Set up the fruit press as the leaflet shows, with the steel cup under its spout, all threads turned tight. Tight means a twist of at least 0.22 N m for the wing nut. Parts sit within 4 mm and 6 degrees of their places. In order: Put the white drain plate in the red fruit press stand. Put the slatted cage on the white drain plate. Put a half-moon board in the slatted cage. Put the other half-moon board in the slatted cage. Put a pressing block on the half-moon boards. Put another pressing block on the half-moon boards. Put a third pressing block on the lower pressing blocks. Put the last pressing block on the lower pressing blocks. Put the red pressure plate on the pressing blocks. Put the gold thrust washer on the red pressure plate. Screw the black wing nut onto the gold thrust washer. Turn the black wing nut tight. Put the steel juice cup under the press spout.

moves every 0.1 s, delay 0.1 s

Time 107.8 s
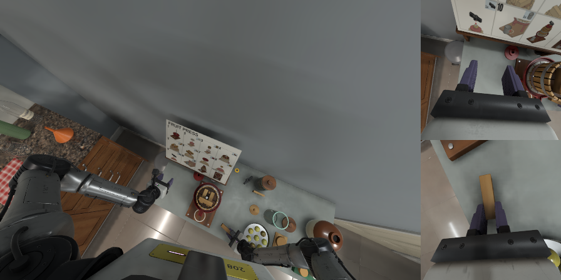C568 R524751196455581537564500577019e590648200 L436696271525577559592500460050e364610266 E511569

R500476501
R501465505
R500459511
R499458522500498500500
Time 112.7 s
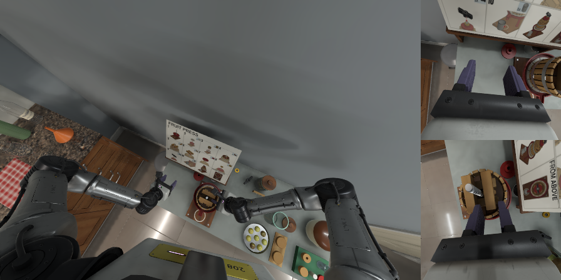C568 R505695246447581526545500589038e604622244 L442705268535573559586500450056e371619265 E511569

R527497485501518501500 L530540497506516496500e532528504
R525502486501519501500 L530540505505516495500
R527503487501520501500 L531539511505517495500
R527503487501520501500 L531536517505516495500e529523498
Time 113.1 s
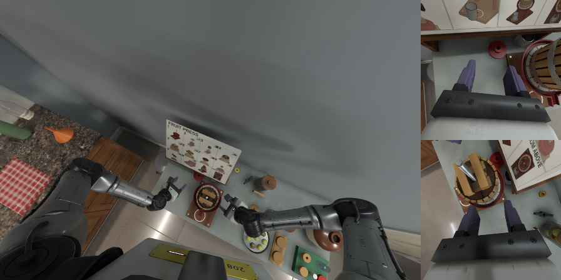C568 R516694240455580539566500575050e613624226 L455722269553565555572499431056e385630267 E511569

R526503486501520501500 L528532519504514496500e528520497
R526502486501519501500 L521526517502510497500
R526502486501519500500 L516519514502508498500
R526503486501519500500 L510512509501505499500
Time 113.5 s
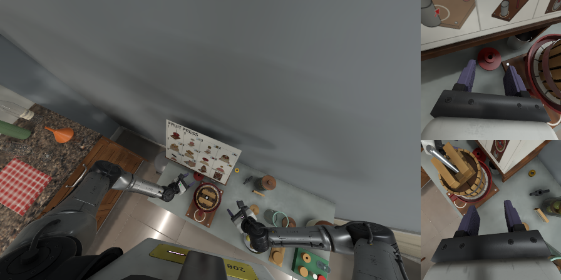C568 R527694234466579552584501554050e618625211 L465734276566559547559500419056e396637266 E511569

R526503485501520500500 L506507505501503499500
R527503485502520501500 L503504503
R527502485502520500500 L502503502500501499500
R526502486501519500500
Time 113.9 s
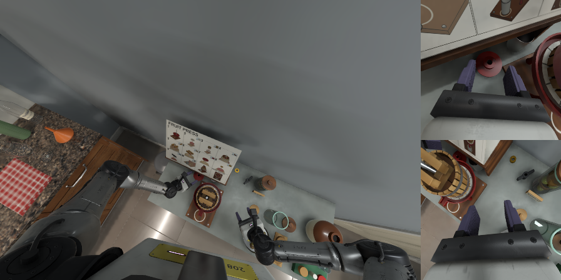C568 R538696228482577561596501528050e620623199 L468737278568557545555500417056e399639267 E511569

R524502487501518500500 L501501501
R521502489501515500500
R515502491501511500500
R508501496
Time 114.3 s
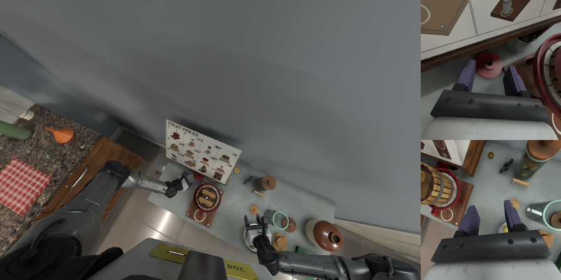C568 R548696223497577564600500505050e621622193 L468738278569557545555499416056e399639267 E511569

hold
hold
hold
L505506504
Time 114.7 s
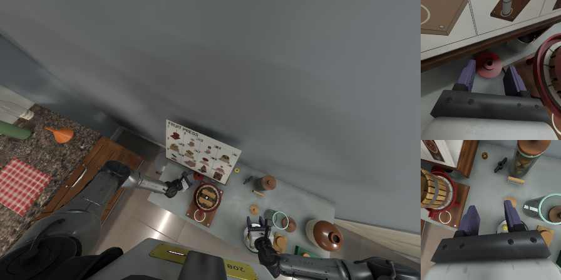C568 R549697222498576564600500502050e621622193 L468738278569557545555499416056e399639267 E511569

L512512508
L518516510
L519518510
L514518508500501501500
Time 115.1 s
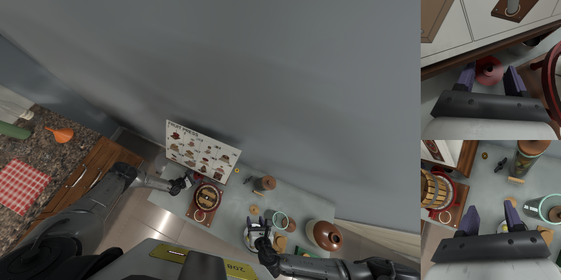C568 R549697222498576564600500502050e621622193 L475745282569557545555499416056e408643265 E511569

L510515506
L504508504
hold
hold
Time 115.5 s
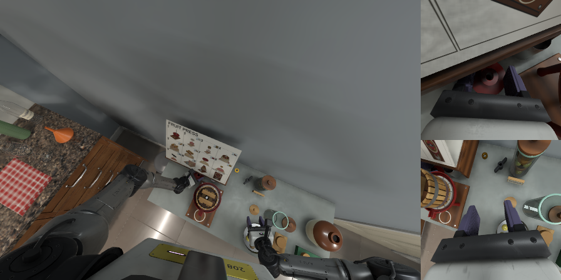C569 R552699224499576564600500502050e624624194 L480750286569557544554500416056e417647266 E511569

L500500500500500500460
L500500500500500500460
L500500500500500500460
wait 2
L500500500500500500460
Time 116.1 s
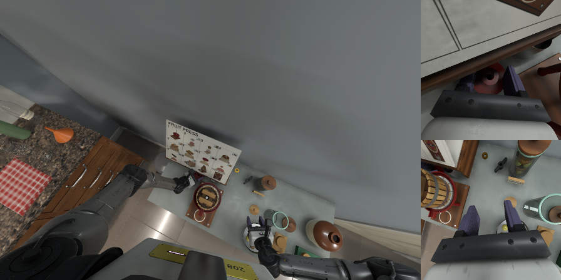C568 R549697222498576564600500502050e621622193 L477748284569558544554500416043e414645264 E511569

L500500499500500500462
hold
hold
L500500500
hold
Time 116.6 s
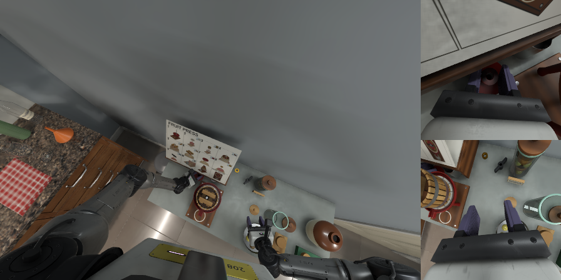C568 R549697222498576564600500502050e621622193 L477748283569558544554500416033e414645264 E511569

hold
L493497495
L484493490
L476490485
R499500500 L473486484
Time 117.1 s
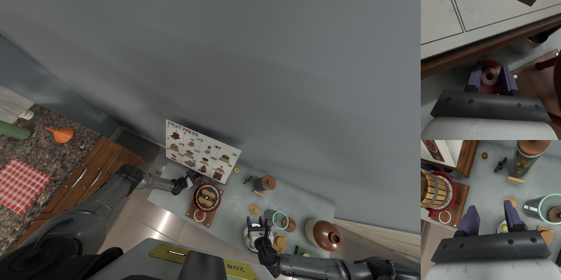C569 R552699224499576564600500502050e624624194 L474748282569558544554500416033e410646266 E511569

L472475482e463483505
L472463482e456476508
L476454483e453471507
L484449484e457471505
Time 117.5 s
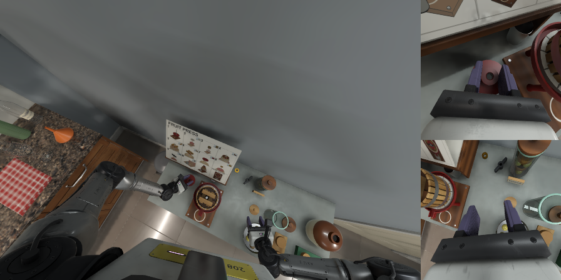C569 R552699224499576564600500502050e624624194 L463734275569558544554500416033e393637269 E511569

L498445485e465472505
L509445487e474476505
L517446487e483481506
L521447487e490485507
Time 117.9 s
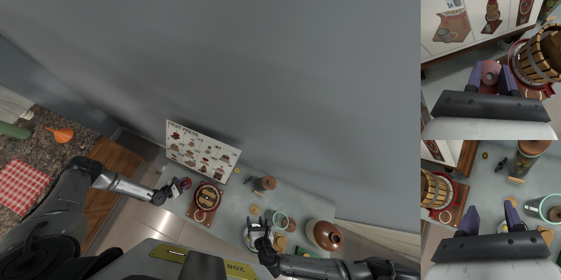C568 R549696222498576564600500502050e621622193 L462710267568558544554500416033e378624268 E511569

L525449485e496490507
L528451484e502494508
L531453482e509501508
L533456481e515506508
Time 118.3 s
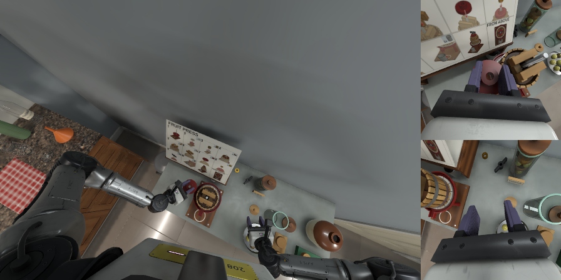C568 R549696222498576564600500502050e621622193 L472689260568558544554500416033e378621272 E511569

L535461479e523513507
L537467478e530518506
L535483480e532522502
L529497483e530522498
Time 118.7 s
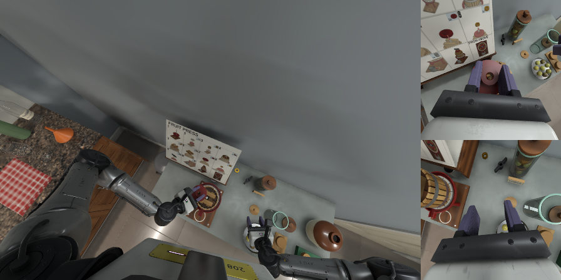C568 R549696222498576564600500502050e621622193 L487676251569558544554500416033e389628274 E511569

L519505488
L511506493
L504505497
L502504499
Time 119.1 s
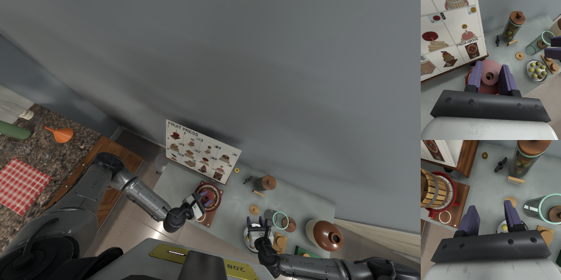C569 R552698224499576564600500502050e624624194 L496681250569558544554500416033e399635275 E511569

hold
hold
hold
L499503500
L498506500
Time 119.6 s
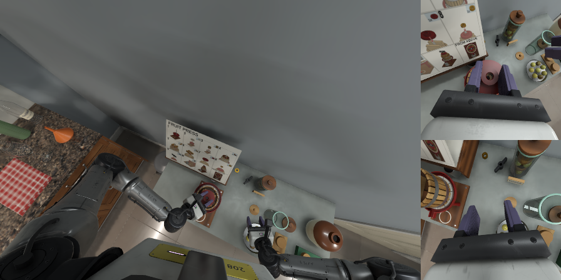C568 R549696222498576564600500502050e621622193 L493679248569558544554500416033e396633273 E511569

L499508500
L499508500
L500512500
L500516499
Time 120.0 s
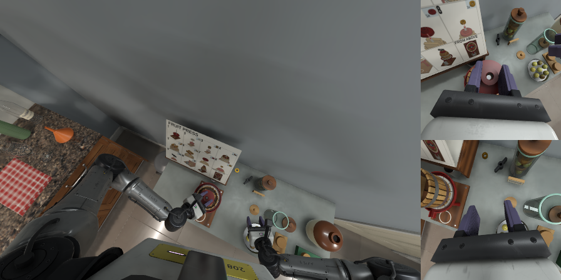C568 R549696222498576564600500502050e621622193 L493683248569558544554500416033e396634271 E511569

L500519500
L500519500
L500515500
L500510499
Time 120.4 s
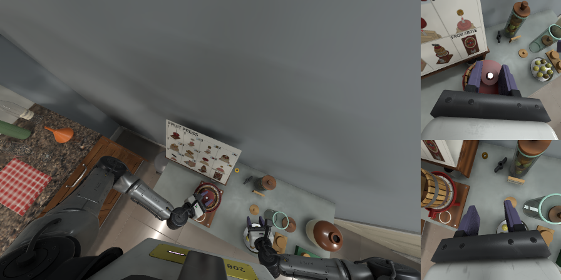C568 R549696222498576564600500502050e621622193 L493691248569557544554500416033e397636269 E511569

L500505500
hold
hold
L499501501500500500513
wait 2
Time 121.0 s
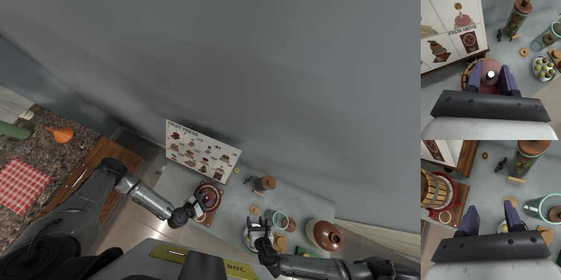C568 R549696222498576564600500502050e621622193 L493693248569557544554500416033e397636269 E511569

hold
hold
hold
R500501502500500500504 L499499499
R499506511501499500500 L493494495
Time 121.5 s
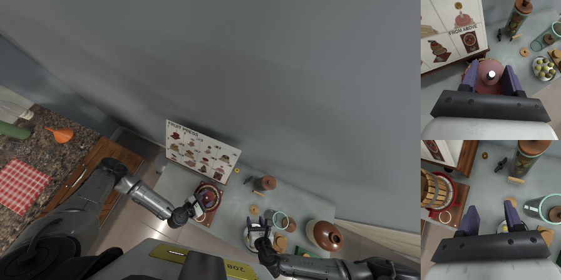C568 R549696222498576564600500502050e621622193 L493693248569557544554500416046e397636269 E511569

R498513522502497500500e495506515 L484488491500499500504e487494499
R496521535502495500500 L471486493499497501500
R496526545503494500500 L462488499499494503500
R496529550503494500500 L455496511497489504500
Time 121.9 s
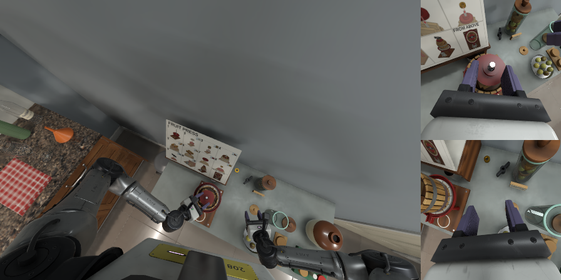C569 R551705235496575566600500507054e621627202 L487691248567558545556500417050e391634270 E511569

R496529549503494501500 L453504521496485505500
R496529550504493501500 L453509528495483505500e470478496
R496529550504493500500 L453510529495483505500e473477497
R496529550504493500500 L452511529495483505500e474477497
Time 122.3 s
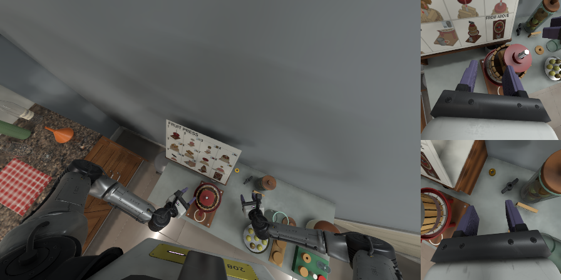C568 R546715253488571569599500517054e612630211 L465690254552566554572499431050e375624265 E511569

R495529550503493501500 L452510529494483505500e475477496
R496529549503493501500 L454510527494483504500e477478496
R496528549503494501500 L456509526494484504500e480479496
R497525541503495501500 L464508521495487503500e485483497
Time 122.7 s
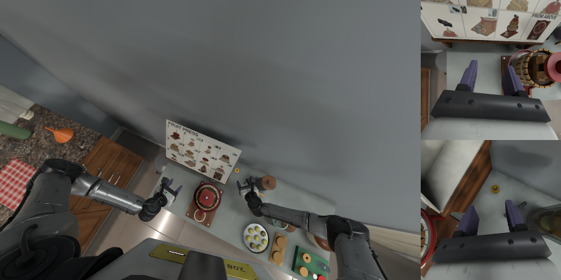C568 R544728275481567572597500526054e602636222 L445695266534573559587500450050e365614263 E511569

R498520533502496500500 L475505515497491502500e490487498
R499514522501497500500 L487503507498495501500
R499508514501498500500
R500505507
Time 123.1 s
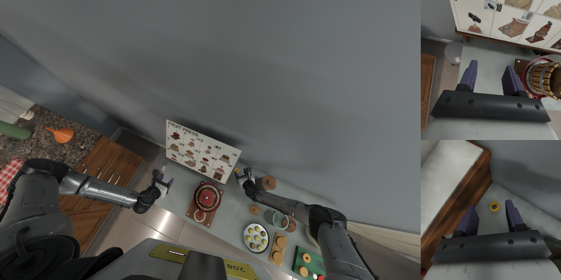C568 R543735287476565572595500531054e594640226 L436696271526577559592500461050e363611263 E511569

R500503504
hold
hold
R500500500 L500500500
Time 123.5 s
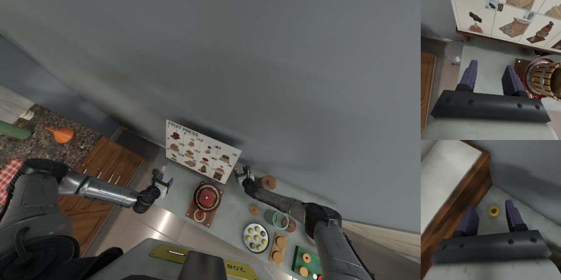C568 R543736289476565572595500532054e593640227 L436697271525577559592500461050e363611263 E511569

R500500500500499500500
R500500501
hold
R500502500
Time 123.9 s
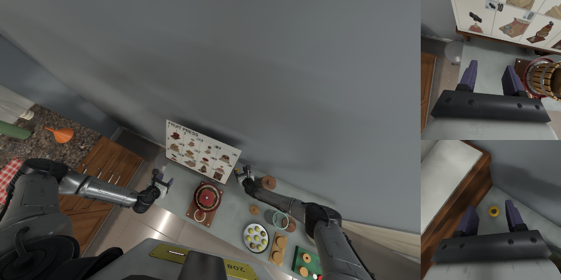C568 R543736289475565572594500533054e593640227 L436697271525577559592500460050e363611263 E511569

R499509502
R497518506
R496525509e471514507
R496527510e465514509
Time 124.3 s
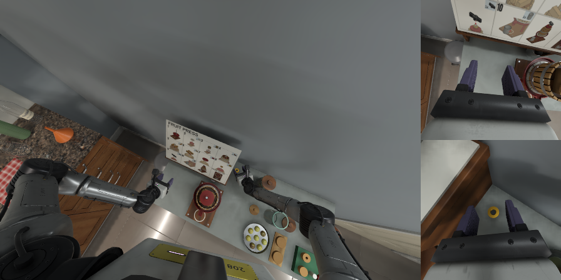C569 R545745293475565572595500532054e589646230 L439699273526577559592500460050e366613265 E511569

R497524507e466512507
R498519504500501500500e470509505
R500511502e482506503
R500504501e493502501
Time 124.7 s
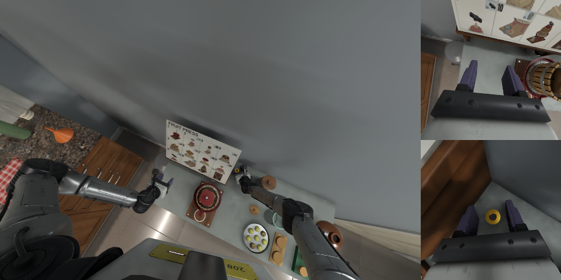C568 R541751293475564572595500532054e574648231 L436697271525577559592500460050e363611263 E511569

Re500501500
R501500500500500500460
R500500500500500500460
R500500501500500500460
R500500500
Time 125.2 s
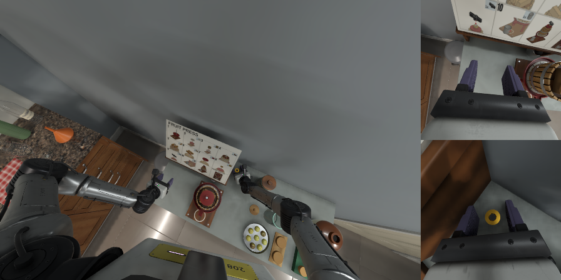C568 R541751294475564572595500532054e574648231 L436696271525577559592500460050e363611263 E511569

hold
R501500500500500500460
R500500500500500500463
hold
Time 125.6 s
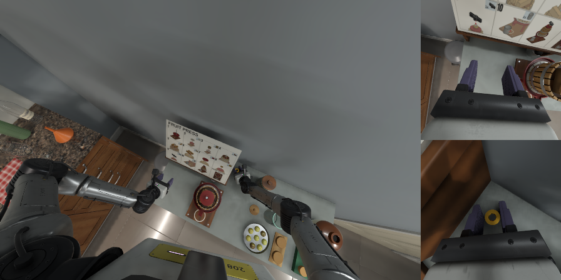C568 R542751294475564572595500532029e574648231 L436696271525577559592500460050e363611263 E511569

hold
hold
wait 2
R501489497
R502476492
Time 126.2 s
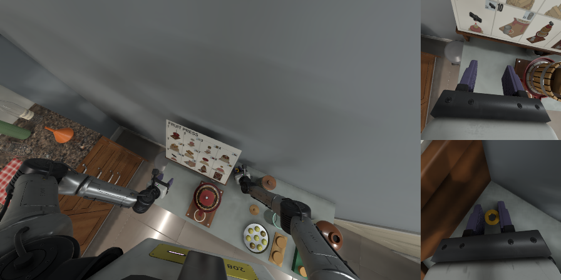C568 R541749293475564572595500532028e577647230 L436696271525577559592500460050e363611263 E511569

R505464485
R503459480
R498455474e546477489
R493454470e539477490
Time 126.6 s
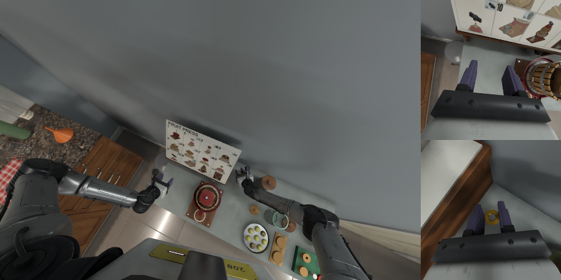C569 R545735287476565572595500531028e599642226 L439699273526577559592500460050e366613265 E511569

R485455468501499500500e530482491
R477458469e520487492
R470460472
R466462473
